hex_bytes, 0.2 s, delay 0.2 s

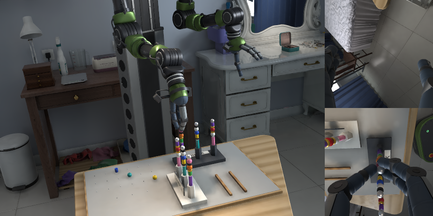R 20 499 1088, 0 100 0, -31 0 95, 3, tips 0 -11 146, 12 7 146, -12 12 147. L 358 424 1516, 38 76 -53, -40 65 64, 126, tips 0 75 145, 12 -74 147, -12 -74 147. Base. Camera 670, -3 37 93, 100 9 0

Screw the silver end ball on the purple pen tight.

7F88298007FC801855FFF8008008008008008008007F4804800800800800800800000800800800800800800800800800800800800
